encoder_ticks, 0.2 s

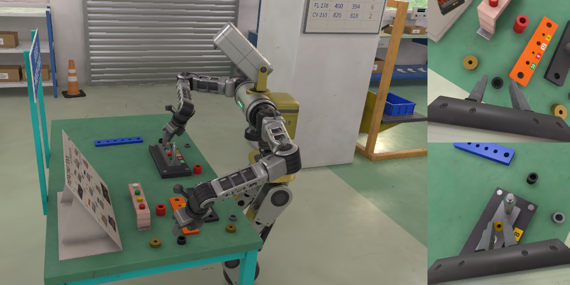R joints 89 31 -99 120 -118 101 128, 416 -139 86, 38 -32 -87, -64 -77 0, 18. L joints 87 89 -103 76 -55 68 -83, 393 513 56, 26 -43 -86, -86 -51 0, 46. Torso joints 413. Base. Camera 505 1631 861, -16 -90 -40, -99 15 6
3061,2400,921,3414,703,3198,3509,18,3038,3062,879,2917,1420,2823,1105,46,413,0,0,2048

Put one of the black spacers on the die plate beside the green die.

3047,2394,908,3409,680,3191,3517,0,3038,3062,879,2917,1420,2823,1105,46,413,0,0,2048
